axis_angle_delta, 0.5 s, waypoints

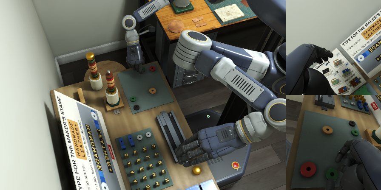R 353 -293 842, -25 12 -96, 40 91 1, 22, tips 16 20 107, 17 73 108, 6 43 74, -10 40 66, -22 39 59. L 420 319 1261, 25 -4 -97, -95 16 -26, 96, tips 15 12 123, 21 -106 124, 4 -106 125, -13 -107 122, -28 -104 102. Base. Camera 669 549 2022, -19 -50 -85, -94 35 0

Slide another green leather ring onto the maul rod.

right position: 0.2 -0.1 -2.2; rotation: -0.94 -0.32 -0.08 0.6; gripper: 2.2; thumb: 0.0 0.0 0.0; index: 0.0 0.0 0.0; middle: 0.0 0.0 0.0; ring: 0.0 0.0 0.0; little: 0.0 0.0 0.0
left position: 0.0 0.0 0.0
base: 0.0 0.0 0.0
